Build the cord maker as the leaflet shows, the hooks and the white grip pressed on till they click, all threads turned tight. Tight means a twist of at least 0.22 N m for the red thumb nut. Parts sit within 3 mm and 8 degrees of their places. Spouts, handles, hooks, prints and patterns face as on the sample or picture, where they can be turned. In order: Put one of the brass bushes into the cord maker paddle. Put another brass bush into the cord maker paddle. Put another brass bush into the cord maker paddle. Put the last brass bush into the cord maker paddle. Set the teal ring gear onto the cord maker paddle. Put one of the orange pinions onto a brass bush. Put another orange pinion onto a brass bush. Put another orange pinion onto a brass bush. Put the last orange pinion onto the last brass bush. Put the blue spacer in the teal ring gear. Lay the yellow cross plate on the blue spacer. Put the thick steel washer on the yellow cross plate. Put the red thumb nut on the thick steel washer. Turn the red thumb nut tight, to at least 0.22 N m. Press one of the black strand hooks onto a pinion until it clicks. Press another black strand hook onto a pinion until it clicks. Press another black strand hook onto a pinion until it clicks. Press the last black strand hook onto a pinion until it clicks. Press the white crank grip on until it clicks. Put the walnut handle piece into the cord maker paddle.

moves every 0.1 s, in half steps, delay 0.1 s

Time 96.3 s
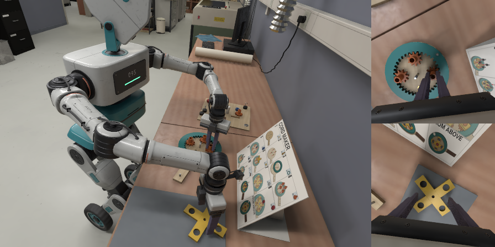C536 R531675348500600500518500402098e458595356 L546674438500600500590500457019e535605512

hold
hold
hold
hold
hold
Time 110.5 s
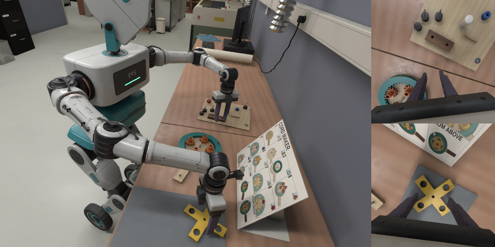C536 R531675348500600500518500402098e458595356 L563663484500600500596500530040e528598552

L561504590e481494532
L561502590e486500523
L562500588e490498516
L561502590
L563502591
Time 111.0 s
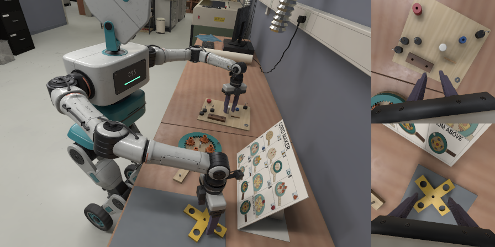C536 R531675348500600500518500402098e458595356 L580663509500600500596500530040e524597560

L563502591
L562502588501502498500
L559506584
L553514574
L538532551
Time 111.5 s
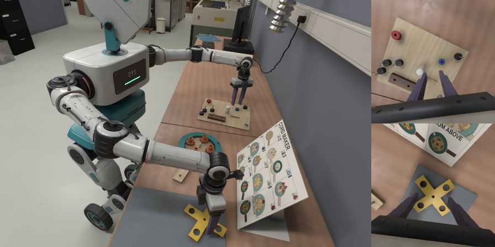C536 R531675348500600500518500402098e458595356 L596664533499600499596501529040e526597557

L522546526
L510542509
L504528501
L500516500
L501508498
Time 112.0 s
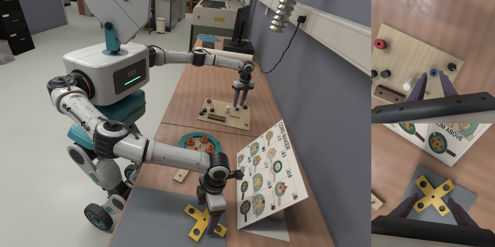C536 R531675348500600500518500402098e458595356 L603673543500600500596500529040e529600551

hold
hold
L500500500
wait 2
R500506500 L500506500
R500514500 L502514501
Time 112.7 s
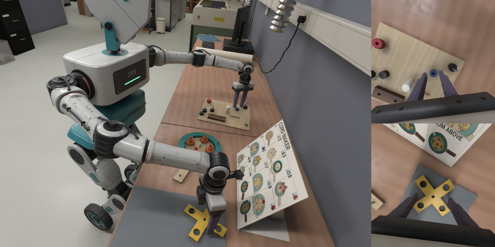C536 R531675348500600500518500402098e458595356 L603675543500600500596500529040e529601551

R500522500 L502522499
R500524500 L501524498
R500518500 L500518500
R501508498 L500508500
R501504498
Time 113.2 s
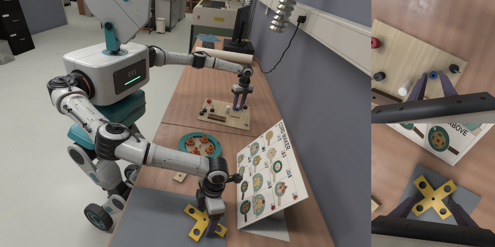C536 R531679348500600500518500402098e458597357 L603679543500600500596500529040e529603549

R500502500 L500502500
hold
R500500500500500500460 L500500500500500500460
R500500500500500500460
R500500500500500500460
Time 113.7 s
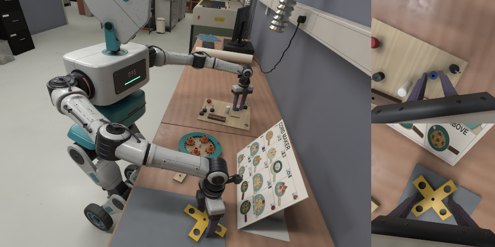C536 R532680348500600500518500402098e458598357 L604680543500600500596500529040e529603549

hold
R500500500500500500460
R500500500500500500490
R500500500500500500490
R500500500500500500490
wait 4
R500490500 L500490500
R499476502 L498478499
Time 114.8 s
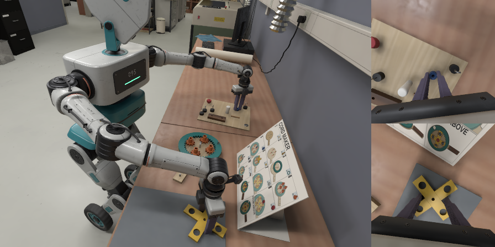C536 R532680348500600500518500402074e458598357 L604680543500600500596500529024e529603549

R500452508500496500500 L495452495
R500434516500490500500 L489434485
R501420529500486500500 L473432462
R501420537500486500500 L454446438
R502436533500490500500 L444466421
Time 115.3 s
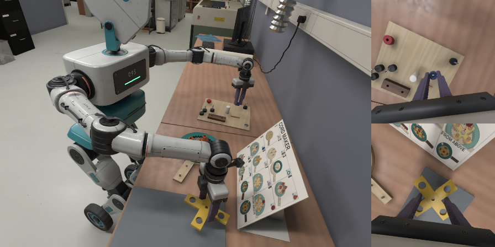C536 R532664353500600500525500403074e457591355 L599665537501600500596499529024e527598555

R501460521502492501500 L438486413
R501482511 L435494409
L433496408
L435496409
L435496407e510496486
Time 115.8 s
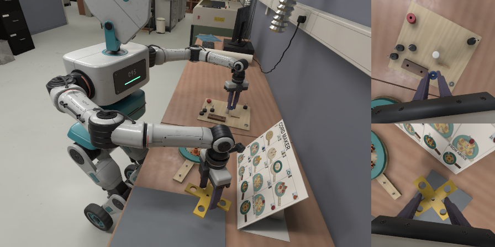C536 R532657357500600501530500405074e457586355 L584662516501600501596499529024e523597561

L435494407
L435494409
L435496409
L436496411
L436494411
